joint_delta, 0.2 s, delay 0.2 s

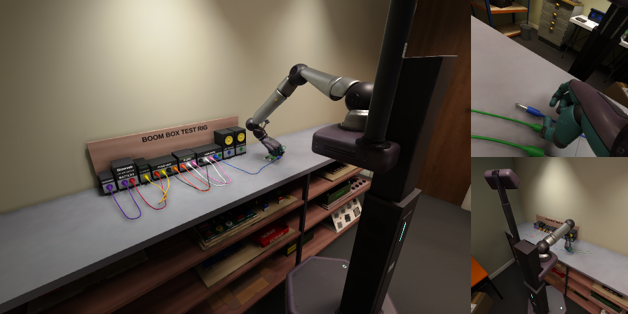R joints 10 77 29 70 133 -84 27, 511 -43 32, 8 -33 -94, -97 -23 0, 9, tips 17 29 106, 18 64 108, 7 43 74, -10 40 66, -22 39 59. Torso joints 805. Base. Camera -317 828 515, 76 -53 -38, -58 -81 -3

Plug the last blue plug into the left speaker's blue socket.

R502507497495495504496501t500500500i500500500m500500500r500500500l500500500 B500500500
